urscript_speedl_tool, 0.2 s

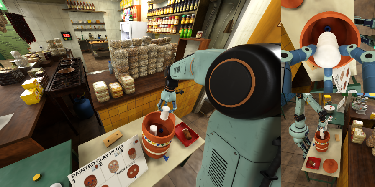R 164 438 445, 0 100 -1, -22 -1 -98, 43, tips 0 -32 146, 25 15 146, -24 14 146. Base. Camera 889, 0 58 82, 100 0 0

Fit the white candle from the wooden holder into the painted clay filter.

speedl(in_tool([0.001, -0.001, 0.068, 0.00, 0.00, 0.00]), a=5)
rq_move(203)
set_thumb([0.000, 0.000, 0.000])
set_index([0.000, 0.000, 0.000])
set_middle([0.000, 0.000, 0.000])
set_base([0.000, 0.000, 0.00])
